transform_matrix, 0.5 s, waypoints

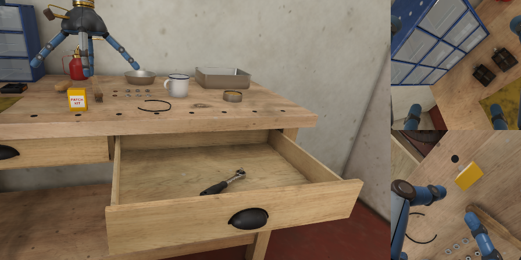R 452 319 283, -13 -13 -98, 69 70 -19, 48, tips 0 -34 179, 146 0 157, 0 34 179, -146 0 157. L 304 692 464, 54 52 -66, 70 -72 0, 195, tips 0 110 179, 110 0 179, 0 -110 179, -110 0 179. Camera -55 -355 452, 80 44 -41, 51 -86 7
right matrix: -0.716 0.686 -0.132 0.452 0.698 0.704 -0.131 0.319 0.003 -0.186 -0.982 0.283; gripper: 0.048; thumb: 0.000 -0.034 0.179; index: 0.146 0.000 0.157; middle: 0.000 0.034 0.179; ring: -0.146 0.000 0.157
left matrix: 0.472 0.697 0.540 0.304 0.459 -0.717 0.524 0.692 0.753 0.001 -0.658 0.464; gripper: 0.195; thumb: 0.000 0.110 0.179; index: 0.110 0.000 0.179; middle: 0.000 -0.110 0.179; ring: -0.110 0.000 0.179

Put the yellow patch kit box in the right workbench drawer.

right matrix: -0.712 0.693 -0.113 0.421 0.702 0.703 -0.112 0.333 0.002 -0.159 -0.987 0.281; thumb: 0.000 -0.033 0.179; index: 0.146 0.000 0.158; middle: 0.000 0.034 0.178; ring: -0.146 0.000 0.158
left matrix: 0.472 0.697 0.541 0.304 0.459 -0.717 0.524 0.692 0.753 0.001 -0.658 0.464
